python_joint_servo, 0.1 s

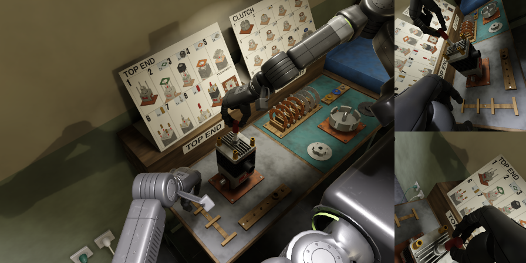R joints 114 28 -103 116 73 -60 66, 425 1 1149, 2 0 -100, 86 50 2, 11, tips 16 32 124, 24 59 125, 6 57 125, -10 43 56, -22 42 51. L joints 99 82 -97 129 101 -54 -16, 337 238 1091, 0 0 -100, -50 87 0, 20, tips 15 -22 124, 15 -71 125, 6 -44 74, -10 -40 66, -21 -39 60. Torso joints 393. Base. Camera -42 435 1787, 58 -37 -72, -62 -78 -10
right.servo_j([1.987, 0.490, -1.803, 2.023, 1.275, -1.055, 1.146])
right.gripper.move(0.011)
right.move_thumb(0.016, 0.032, 0.124)
right.move_index(0.024, 0.059, 0.125)
right.move_middle(0.006, 0.057, 0.125)
right.move_ring(-0.010, 0.043, 0.056)
right.move_little(-0.022, 0.042, 0.051)
left.servo_j([1.728, 1.424, -1.694, 2.253, 1.770, -0.950, -0.273])
left.gripper.move(0.020)
left.move_thumb(0.015, -0.022, 0.124)
left.move_index(0.015, -0.071, 0.125)
left.move_middle(0.006, -0.044, 0.074)
left.move_ring(-0.010, -0.040, 0.066)
left.move_little(-0.021, -0.039, 0.060)
torso.move(0.393)
base.move(0.000, 0.000, 0.000)

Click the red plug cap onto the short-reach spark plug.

right.servo_j([1.970, 0.488, -1.812, 2.029, 1.247, -1.049, 1.161])
right.gripper.move(0.000)
right.move_thumb(0.017, 0.044, 0.121)
right.move_index(0.023, 0.053, 0.123)
right.move_middle(0.006, 0.051, 0.122)
right.move_ring(-0.010, 0.044, 0.055)
base.move(0.000, 0.000, 0.001)
